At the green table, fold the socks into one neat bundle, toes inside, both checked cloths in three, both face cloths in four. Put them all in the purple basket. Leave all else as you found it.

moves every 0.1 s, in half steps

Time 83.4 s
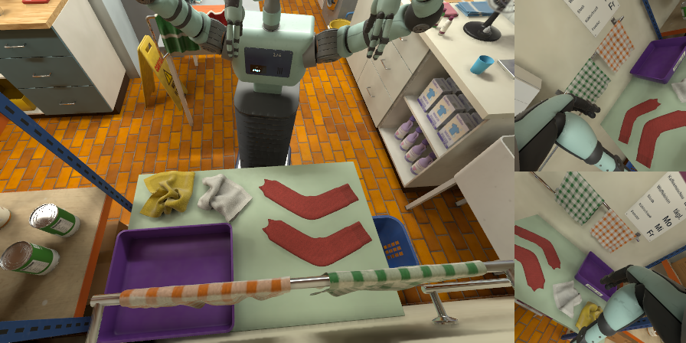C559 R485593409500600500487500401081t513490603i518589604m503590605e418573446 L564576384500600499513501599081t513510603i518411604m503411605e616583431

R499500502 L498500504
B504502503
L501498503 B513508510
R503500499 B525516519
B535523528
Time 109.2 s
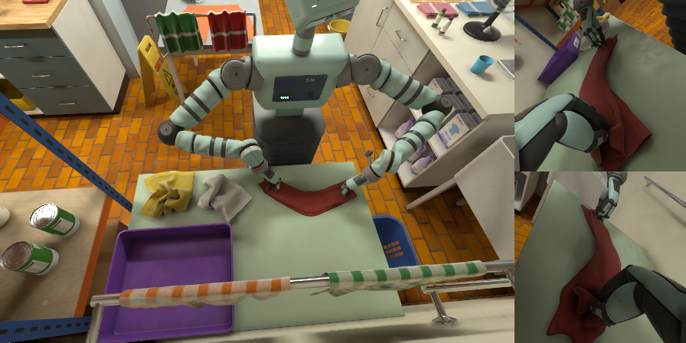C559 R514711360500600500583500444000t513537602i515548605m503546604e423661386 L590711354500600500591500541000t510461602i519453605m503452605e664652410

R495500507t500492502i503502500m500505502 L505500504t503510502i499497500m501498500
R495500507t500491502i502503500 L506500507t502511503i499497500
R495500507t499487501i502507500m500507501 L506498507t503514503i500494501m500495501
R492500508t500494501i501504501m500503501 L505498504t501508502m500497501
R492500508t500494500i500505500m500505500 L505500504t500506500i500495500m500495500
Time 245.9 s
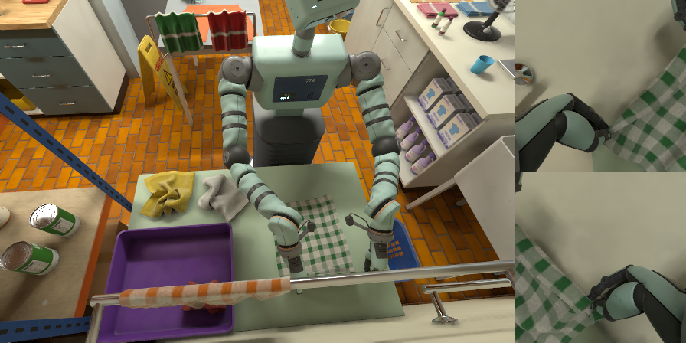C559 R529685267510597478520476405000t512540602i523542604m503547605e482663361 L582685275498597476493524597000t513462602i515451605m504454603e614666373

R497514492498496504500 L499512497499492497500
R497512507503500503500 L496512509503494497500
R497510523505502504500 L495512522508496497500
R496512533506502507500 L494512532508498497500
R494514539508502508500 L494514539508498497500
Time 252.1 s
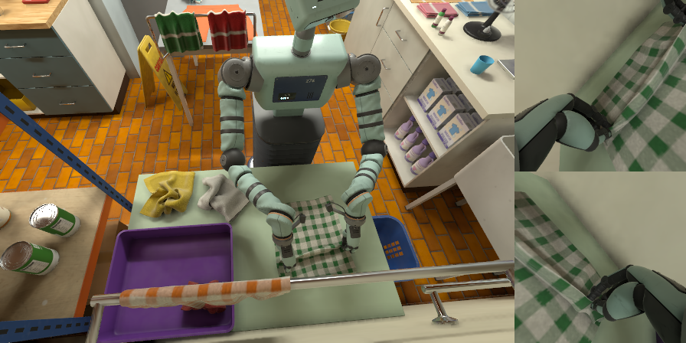C559 R525709286501600498520498402000t512541602i523542604m503547605e477678369 L578710300501600498487502599000t515461602i520453605m504456603e614684385

R498520514 L498518514506500501500
R500512511502500501500 L499510508
R500502504502500501500 L500502504
R499500502
hold
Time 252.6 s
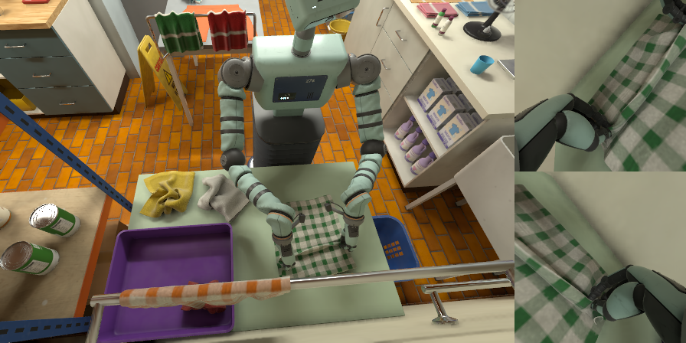C559 R525712287500600500520500402000t512541602i523542604m503547605e477679370 L577712302500600500487500599000t515461602i520453605m504456603e614685386

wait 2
R498500504i493489495 L498498504t501479489
R498500505t503514493i494492496m501493496 L498500505t500486493i497513494m500503499
R499500508t501499500i495500500m500499499 L499500508t499500500i498504498m500497501
R499500508t501491502i497504501m500501500 L499498508t498508502i499499500m500495502
R499498508t501484502i498510501m500506500 L499498508t499514502i500495500m500491502
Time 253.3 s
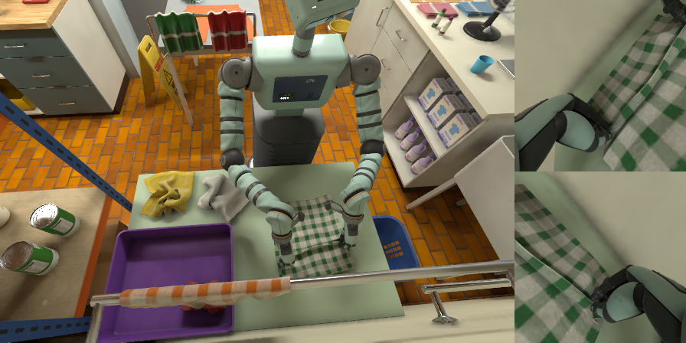C559 R525712289500600500520500402000t511536603i519546605m503548605e476680370 L577712303500600500487500599001t513465603i518451605m504453605e614686386

R499498508t502488502i498506501m501502500 L499500508t499511502i500498500m500494501
R499500506t501488501i498509500m501506500 L499500508t500511501i500493500m500493500
R499500506t500496500i499503500m500502500 L499498508t500503500i500498500m500498500
R499498508t500494500i500507500m500507500 L499498506t500506500i500494500m500495500
R499498508t500499500i500504500m500504500 L499500506t500501500i500498500m500498500
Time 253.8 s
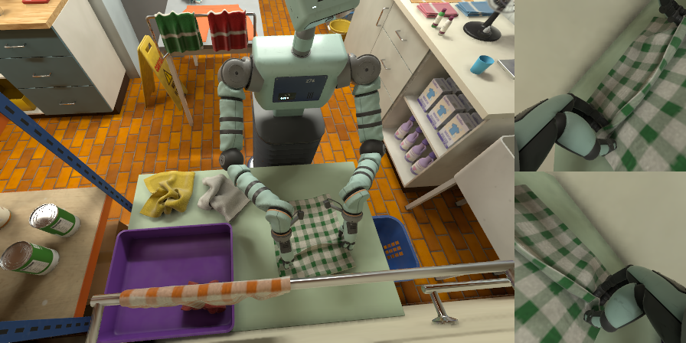C559 R524712290500600500520500402021t513523604i517556605m503556605e476682371 L577712305500600500487500599020t513477604i518445605m504444605e614687387

R499498506t500494500i500508500m500508500 L499500506t500506500i500494500m500494500
R499500506t500498500i500503500m500502500 L499498508t500502500i500498500m500498500
R499500506t500494500i500505500m500505500 L499498508t500506500i500494500m500494500
R499498508t500497500i500501500m500502500 L499498506t500502500i500498500m500499500
R499498508t500494500i500505500m500506500 L499500506t500507500i500494500m500494500
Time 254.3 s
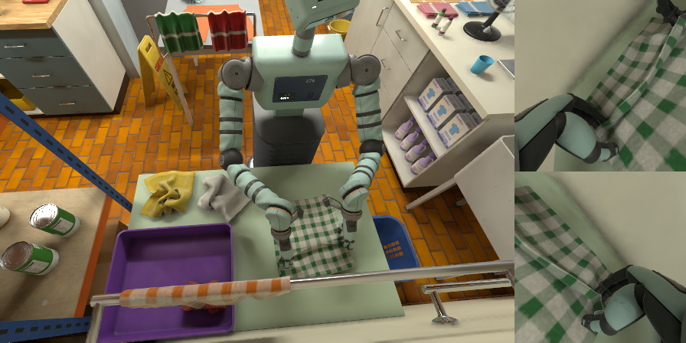C559 R524711292500600500520500402032t512517604i517562605m503562605e475683372 L577712306500600500487500599031t513482605i518439605m504439605e615688388

R499500506t500497500i500501500m500502500 L499500508t500502500i500498500m500499500
R499500506t500494500i500505500m500506500 Lt500507500i500494500m500493500
R499498506t500498500i500502500m500502500 L498498505t500501500i500499500m500498500
R499498506t500494500i500506500m500506500 L499498508t500506500i500494500m500493500
R499498508t500498500i500502500m500501500 Lt500502500i500498500m500499500e506498501
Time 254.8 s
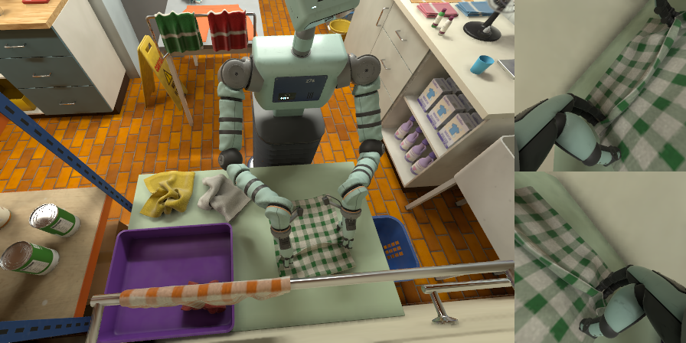C559 R524712293500600500520500402044t512511604i517568605m503568605e474683373 L576712308500600500487500599043t512488605i518433606m503432605e615689389

Rt500493500i500507500m500506500 L499498506t500507500i500493500m500494500
R499496506t500498500i500502500m500502500 L499496506t500502500i500498500m500499500
R499492506t500493500i500506500m500507500 L499492506t500507500i499494500m500494500
R498490505t501498500i500501500m500502500 L499488506t500502500i499498500m500498500
R498488505t501493500i500507500m500507500 L498488505t500507500i500493500m500493500
